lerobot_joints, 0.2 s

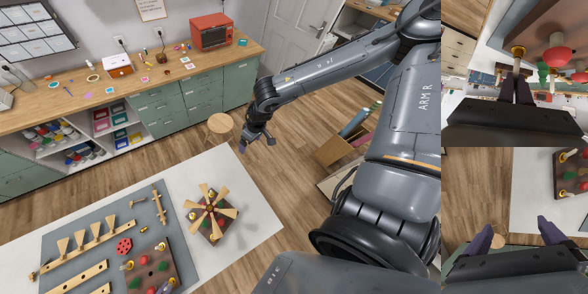R joints -31 128 9 126 -50 11 143, 370 -385 297, 0 0 -100, 0 100 0, 94. L joints -9 82 -54 122 -11 9 24, 222 224 110, 19 -74 -65, 97 25 0, 11. Torso joints 587. Base. Camera 209 -47 864, 37 -35 -86, -69 -72 0
{"right_j1.pos": -30.9, "right_j2.pos": 127.8, "right_j3.pos": 9.2, "right_j4.pos": 125.6, "right_j5.pos": -49.8, "right_j6.pos": 11.3, "right_j7.pos": 143.3, "right_grip.pos": 100, "left_j1.pos": -9.2, "left_j2.pos": 81.7, "left_j3.pos": -53.9, "left_j4.pos": 121.7, "left_j5.pos": -10.7, "left_j6.pos": 9.1, "left_j7.pos": 24.3, "left_grip.pos": 12, "t1.pos": 586.8, "forward.pos": 0.0, "left.pos": 0.0, "turn_left.pos": 0.0}

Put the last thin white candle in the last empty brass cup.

{"right_j1.pos": -30.9, "right_j2.pos": 127.8, "right_j3.pos": 9.2, "right_j4.pos": 125.6, "right_j5.pos": -49.8, "right_j6.pos": 11.3, "right_j7.pos": 143.3, "right_grip.pos": 100, "left_j1.pos": -9.2, "left_j2.pos": 80.7, "left_j3.pos": -54.1, "left_j4.pos": 120.6, "left_j5.pos": -11.0, "left_j6.pos": 9.2, "left_j7.pos": 23.7, "left_grip.pos": 0, "t1.pos": 586.8, "forward.pos": -0.1, "left.pos": 0.0, "turn_left.pos": 0.0}
